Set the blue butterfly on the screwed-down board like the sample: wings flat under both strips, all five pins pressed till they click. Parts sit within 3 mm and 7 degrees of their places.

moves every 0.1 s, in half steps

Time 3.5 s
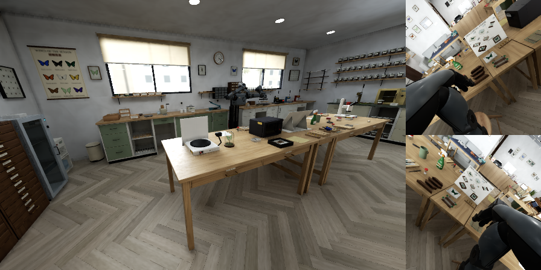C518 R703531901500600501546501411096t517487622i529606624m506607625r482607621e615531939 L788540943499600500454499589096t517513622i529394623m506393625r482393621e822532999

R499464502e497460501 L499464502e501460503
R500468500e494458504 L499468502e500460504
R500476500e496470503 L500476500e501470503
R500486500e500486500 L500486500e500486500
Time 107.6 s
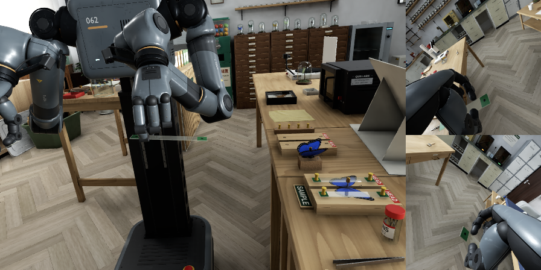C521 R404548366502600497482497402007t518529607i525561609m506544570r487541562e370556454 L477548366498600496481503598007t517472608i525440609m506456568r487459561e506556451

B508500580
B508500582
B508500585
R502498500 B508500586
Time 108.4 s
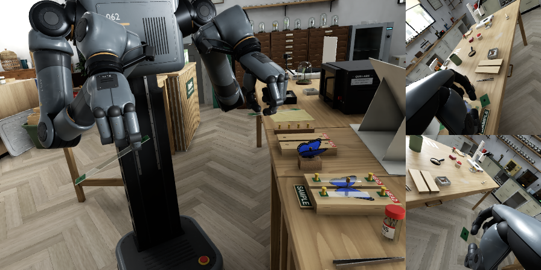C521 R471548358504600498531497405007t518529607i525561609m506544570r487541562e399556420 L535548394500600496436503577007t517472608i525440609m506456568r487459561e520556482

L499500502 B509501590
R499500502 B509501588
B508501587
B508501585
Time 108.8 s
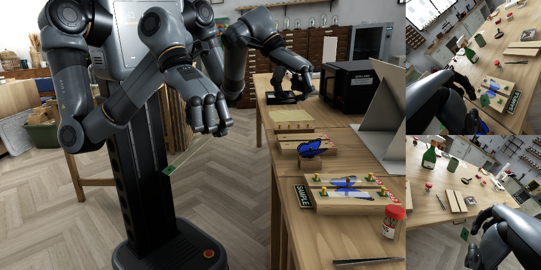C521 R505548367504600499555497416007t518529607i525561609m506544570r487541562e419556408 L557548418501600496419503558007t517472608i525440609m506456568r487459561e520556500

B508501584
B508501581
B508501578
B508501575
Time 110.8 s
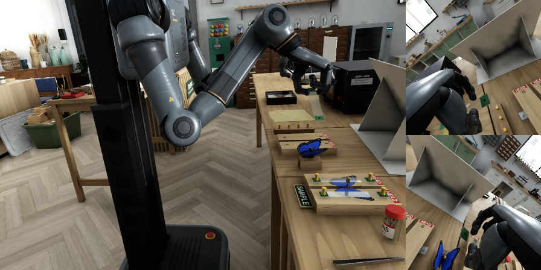C521 R572548427504600502595497469007t518529607i525561609m506544570r487541562e482556407 L581548499503600498400503494007t517472608i525440609m506456568r487459561e500556542

R510510501 L504508499500510500500 B500500500
R523524503 L510516499500522500500
R541544509500500502500 L514524500502530500500
R558560511498500502500 L516528502502534500500
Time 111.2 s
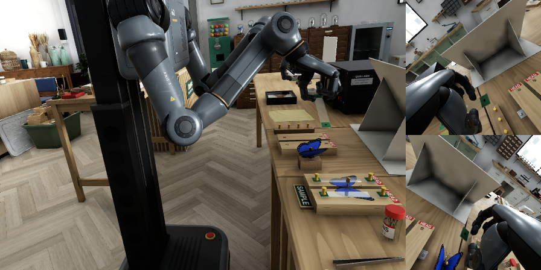C521 R578554428503600502595498469007t518529607i525561609m506544570r487541562e483556407 L583551499503600498401503511007t517472608i525440609m506456568r487459561e499556545

R568570511498498502500 L516530500500536500500
R570572513e529488492 L516528500500536500500
R572574513500500500500e535484487 L516528500502536500500
R572574509498500500500e539482489 L516528498502536500500
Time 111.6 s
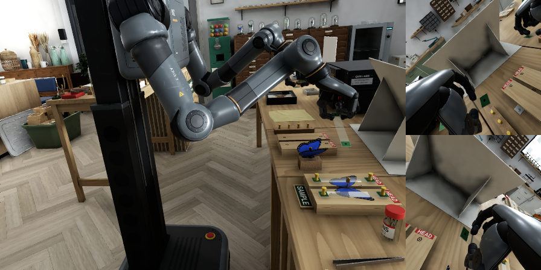C521 R593570431501600501595499469007t518529607i525561609m506544570r487541562e489554407 L587558499502600498407503537007t517472608i525440609m506456568r487459561e498555550

R570576511e540482501 L516528500500536500500
R566576509500500500500 L516526500500536500500
R551576507500500500500 L516528500500536500500
R535574505e521490503 L516528498500536502500
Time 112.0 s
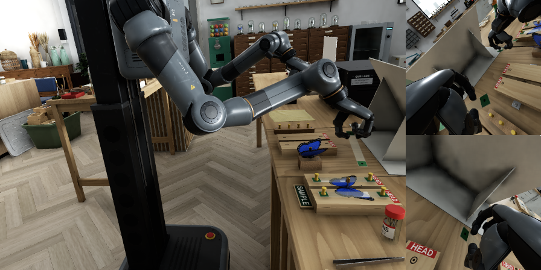C521 R605587433499600500595501470007t518529607i525561609m506544570r487541562e498550408 L590564499501600498421502561007t517472608i525440609m506456568r487459561e500553554

R517570504e511492490 L516528500502536502500
R506564499e503496490 L516526498502536500500
R502550500 L516526498500536500500
R500534498 L516528500500536500500
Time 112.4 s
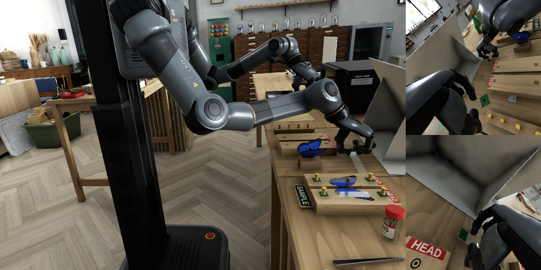C521 R607599433500600500595500470007t518529607i525561609m506544570r487541562e499549407 L594570498500600499440501580007t517472608i525440609m506456568r487459561e505550557

R498526500 L516528500500536500500
R500522500 L516528500502536500500
R500512500 L516528498502536500500
L516528498500536500500
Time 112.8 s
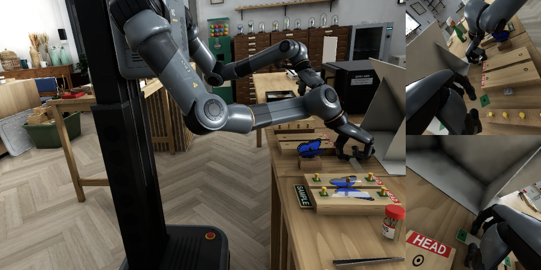C521 R607602433500600500595500470007t518529607i525561609m506544570r487541562e499549408 L597576498500600500463500593007t517472608i525440609m506456568r487459561e512546558

L514524500500532500500
L510518501502526500500
L506510499
L502504498500504500500
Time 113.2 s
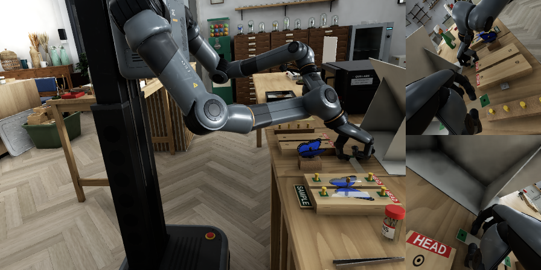C521 R607602433500600500595500470007t518529607i525561609m506544570r487541562e499549408 L599579498500600500478500598007t517472608i525440609m506456568r487459561e517543557

hold
hold
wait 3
R500500502
hold
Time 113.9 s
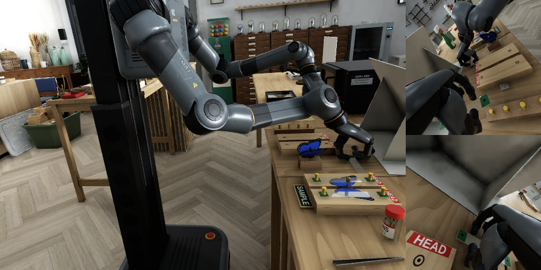C521 R607602433500600500595500470007t518529607i525561609m506544570r487541562e499549408 L599580498500600500478500598007t517472608i525440609m506456568r487459561e517543557

hold
hold
R500502500
R500504500t499501500i500499500
R500504500t500501500
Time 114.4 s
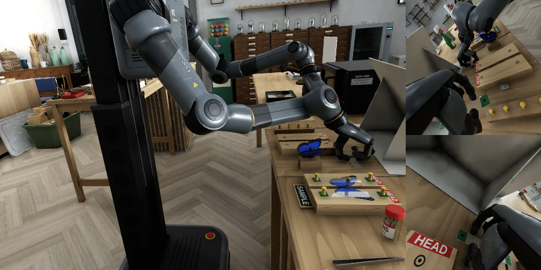C521 R607603433500600500595500470007t517529607i525561609m506544570r487541562e499549408 L599580498500600500478500598007t517472608i525440609m506456568r487459561e517543557

Rt500499500i500501500
Rt500498500i500502500
Rt500497500i500503500 Li500502499
Rt500497500i500503500
Rt500494501i500507500m500500501r500500501
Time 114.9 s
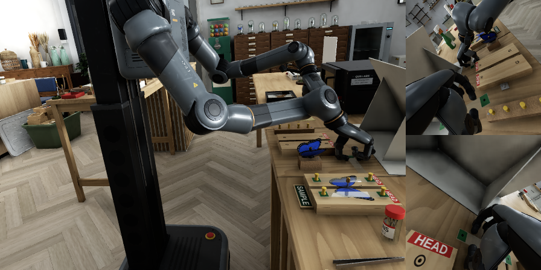C521 R607603433500600500595500470012t517526607i526564608m506544571r487541563e499549408 L599580498500600500478500598007t517471608i525439610m506456568r487459561e517543557

Ri501508501m500500502r500499502
Rt500495501m500500503r500499503
Ri500504500m500500503
R500500500i500503500r500500502
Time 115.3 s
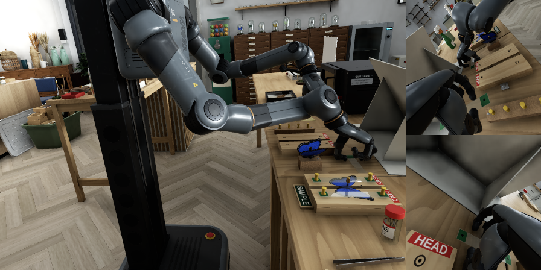C521 R607603433500600500595500470020t517521608i526571609m506544574r487540566e499549408 L599580498500600500478500598007t517471608i525439610m506456568r487459561e517543557

R500490500t501500500i500500501
R500478500t500502500i500497500m500500499r500500499
R500464500m500500498r500500498
R498452500m500500497r500500497
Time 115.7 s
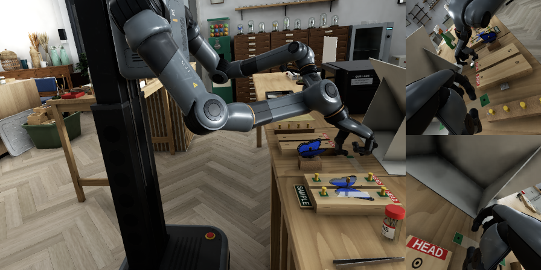C521 R607597433500600500595500470017t517523608i526569609m506544573r487540565e499549408 L599580498500600500478500598007t517471608i525439610m506456568r487459561e517543557

R490432497m500500502r500500502
R479416491i500499500m500500501r500500501
R457418479i500501500m500500502r500500502e475504467
R440432472i500501500m500500501r500500501
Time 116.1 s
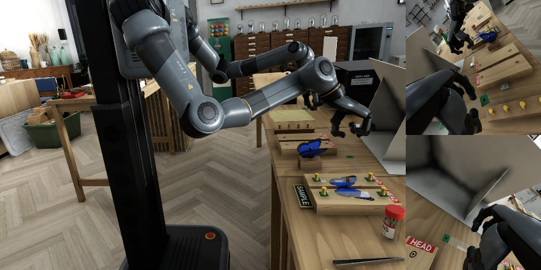C521 R600581430501600500595499470017t517523608i526569609m506544574r487540566e496550404 L599580498500600500478500598007t517471608i525439610m506456568r487459561e517543557

R446452475
R464468485
R483486492
L500500502
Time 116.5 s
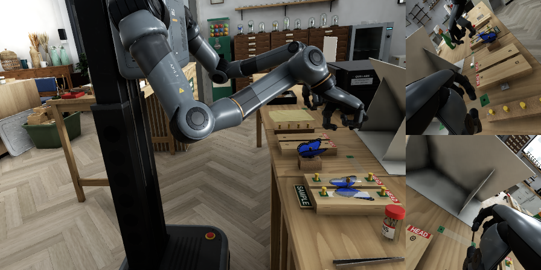C521 R594575427500600500595500470017t517523608i526569609m506544575r487540567e490551400 L599580498500600500478500598007t517471608i525439610m506456568r487459561e517543557

hold
R500500500
Ri500500501
Rt500498504i500502505
Rt500492512i501514514
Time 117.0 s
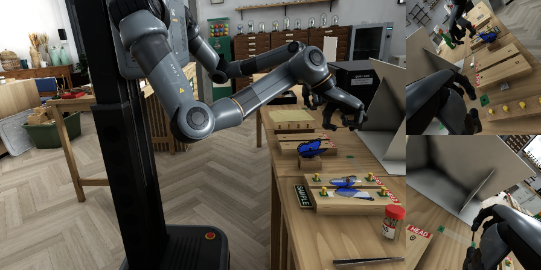C521 R594575427500600500595500470019t517522610i526571613m506544575r487540567e490551400 L599579498500600500478500598007t517471608i525439610m506456568r487459561e517543557

Rt499477515i502528515
Rt500471510i503530508
hold
Rt501487499
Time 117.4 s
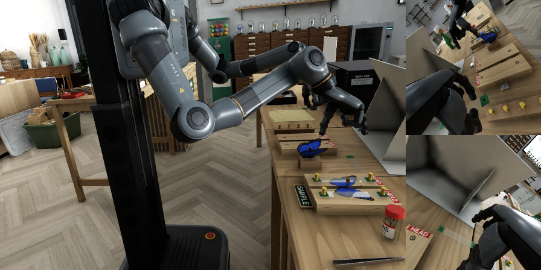C521 R594575427500600500595500470065t517493623i529604624m506544575r487540567e490551400 L599579498500600500478500598007t517471608i525439610m506456568r487459561e517543557

hold
Rt500496499i500501500
Ri500501500
hold
R498500500t500503501i500498501
R490498499500498500500t500509501i499492501
R482498500t500512501i499489501
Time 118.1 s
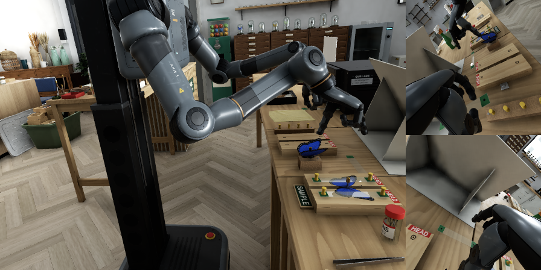C521 R593575427500600500595500470065t517491623i529601625m506544575r487540567e490551399 L599579498500600500478500598007t517471608i525439610m506456568r487459561e517543557

R476500499500498500500t500511500i499488500
R474500501500498500500t500512500i499489500
R474500499t500514500i499488500
R474498499500498500500t500514500i499488500
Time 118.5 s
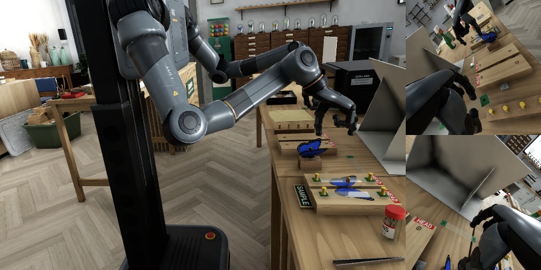C521 R588575427500600500596500471041t517508624i527586625m506544575r487540567e485553398 L599579498500600500478500598007t517471608i525439610m506456568r487459561e517543557

R474498499t500513500i499489500
R474500499500498502500t500510500i499488500
R474500499500496502500t500507500i499488500
R474498501t500507500i499489500
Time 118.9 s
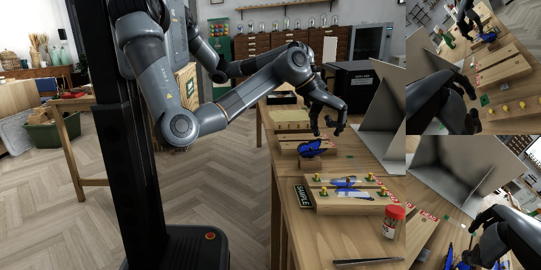C521 R582575427500600500596500473019t517521624i526570625m506544575r487540567e480554397 L599579498500600500478500598007t517471608i525439610m506456568r487459561e517543557

R472500502500498500500t499508500i499494500
R472500500t499500500i500497499
R474500499498498500500t500501500i500495499m500500498r500500498
R476502499t500503500i500499500m500500501r500500501
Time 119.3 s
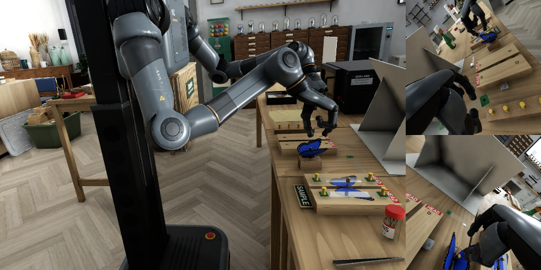C521 R576575427500600500597500475012t517525624i525563624m506544574r487540566e475555396 L599579498500600500478500598007t517471608i525439610m506456568r487459561e517543557

R478508501500498500500t501503500i500499500m500500499r500500499
R484512500t500502500i500501501m500500501r500500501
R490512499t500502500i500501500
R496512501
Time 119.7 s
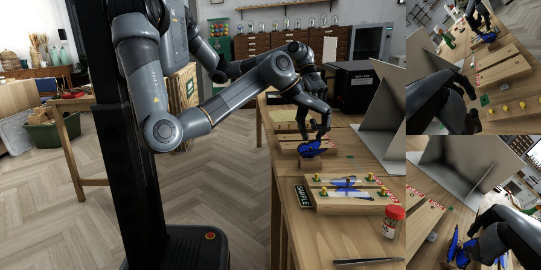C521 R572577427500600500597500475008t517528624i525563625m506544575r487540566e471555395 L599579498500600500478500598007t517471608i525439610m506456568r487459561e517543557

R498512500t500501500
R500512500
R500510500
R500510500
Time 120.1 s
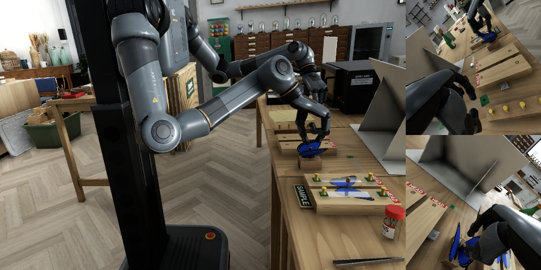C521 R572579427500600500597500475007t517529624i525563625m506544575r487540567e470555395 L599579498500600500478500598007t517471608i525439610m506456568r487459561e517543557

R500508500
R500506500
hold
hold
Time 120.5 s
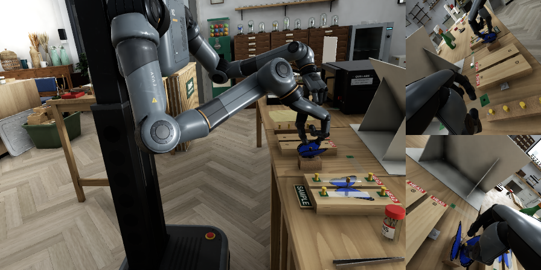C521 R572581427500600500597500475007t517529624i525563625m506544575r487540567e470555395 L599579498500600500478500598007t517471608i525439610m506456568r487459561e517543557

R500500500
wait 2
R498506500
R496512499
R496516499
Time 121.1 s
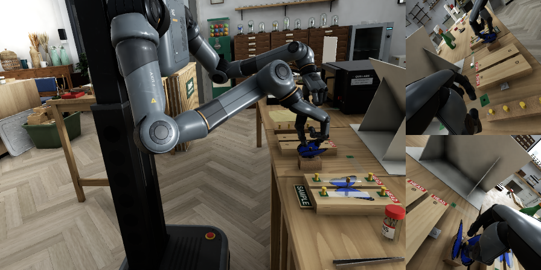C521 R572582427500600500597500475007t517529624i525563625m506544575r487540567e469555395 L599579498500600500478500598007t517471608i525439610m506456568r487459561e517543557

R498518498
R498518500
R498516500
R500510500
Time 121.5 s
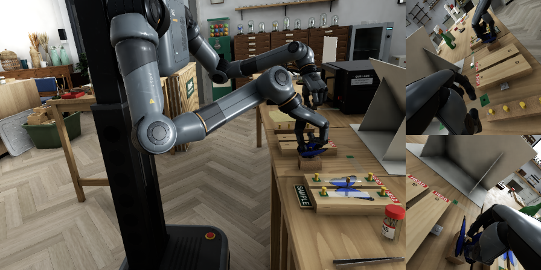C521 R571586427500600500597500475007t517529624i525563625m506544575r487540567e468556396 L599579498500600500478500598007t517471608i525439610m506456568r487459561e517543557

Re503498492
hold
hold
Rt500503500i500498500 Li500504498
Rt500505500i500496500
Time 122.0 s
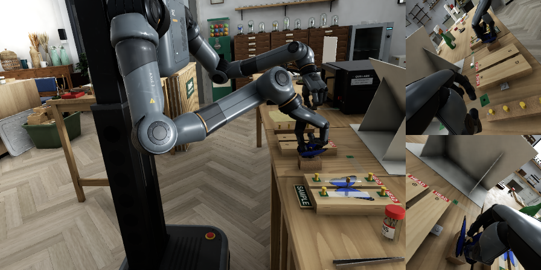C521 R572586427500600500597500475007t517530624i525563625m506544575r487540567e468555395 L599579498500600500478500598007t517471608i525439610m506456568r487459561e517543557

Rt500505500
Rt500505500i500496500
Rt500505500i500496500
Rt500505500i500496500
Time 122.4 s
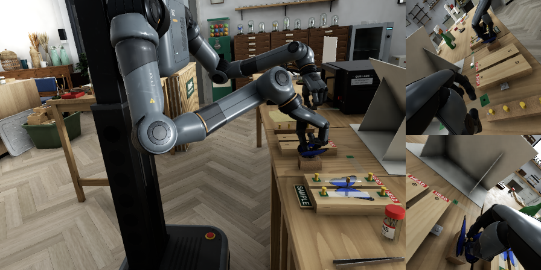C521 R572586427500600500597500475000t517536624i524558625m506544575r487540567e468555395 L599579498500600500478500598007t517471608i525439610m506456568r487459561e517543557

Rt500501500
Rt501504498i500496498m500500499r500500499
Rm500500497r500500497
Rt501506499i500496499
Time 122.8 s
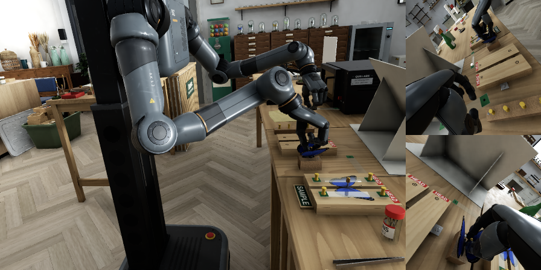C521 R572586427500600500597500475000t517537623i524557624m506544574r487540565e468555395 L599579498500600500478500598007t517471608i525439610m506456568r487459561e517543557

Rm500500497r500500497
Rm500500497
Ri500495498r500501498
R500498500
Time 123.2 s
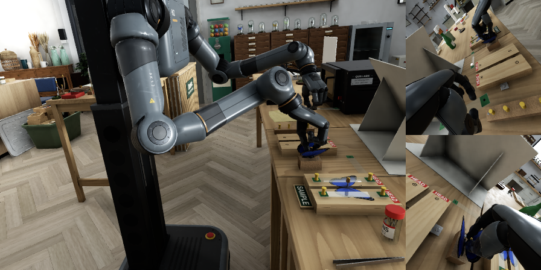C521 R572586427500600500597500475000t517538624i524557625m506544570r487541562e468555395 L599579498500600500478500598007t517471608i525439610m506456568r487459561e517543557

R500490500
R500478500
R500470500
R501468504
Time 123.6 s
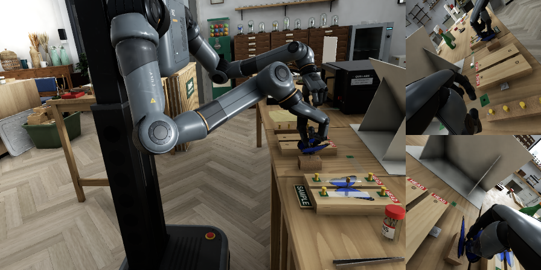C521 R572582427500600500597500475000t517538624i524557625m506544570r487541562e469555394 L599579498500600500478500598007t517471608i525439610m506456568r487459561e517543557

R502472516
R509474535
R517484566
R522494594
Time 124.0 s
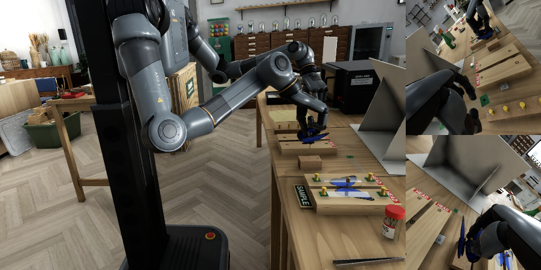C521 R573577434500600500597500475000t516538624i524557625m506544570r487541562e475556399 L599579498500600500478500598007t517471608i525439610m506456568r487459561e517543557

R524500608
R525500610e558496555
R523504596e561486532
R518510576e556482511
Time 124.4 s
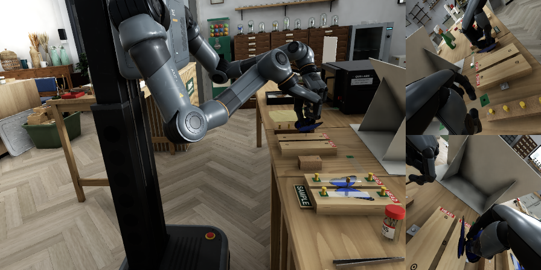C521 R579577457500600499597500475000t516538624i524557625m506544570r487541562e487555409 L599579499500600500478500598007t517471608i525439610m506456568r487459561e517543557

R510520543e532488500
R504526514
R500520500
R500512498
